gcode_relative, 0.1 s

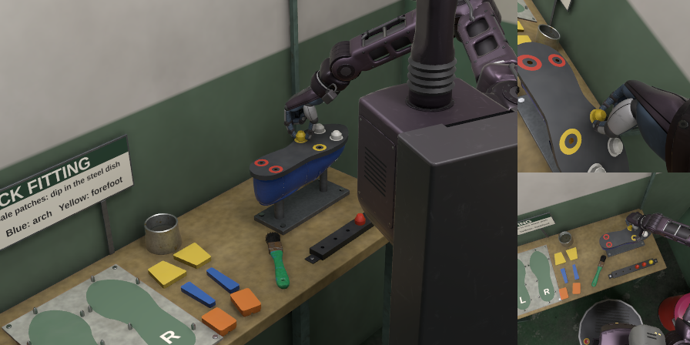R 566 -15 161, 0 -1 -100, 70 71 0, 9, tips 12 24 104, 14 53 105, 5 36 56, -9 34 51, -18 33 46. Base. Camera -838 569 959, 82 -28 -50, -35 -93 -5

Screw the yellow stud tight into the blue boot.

G91 G1 X0.0 Y0.0 Z0.0 A-0.1 B0.0 C-8.8 S0.0
M100 (middle) 0.0 0.0 -1.5
M100 (ring) 0.1 0.5 -1.5
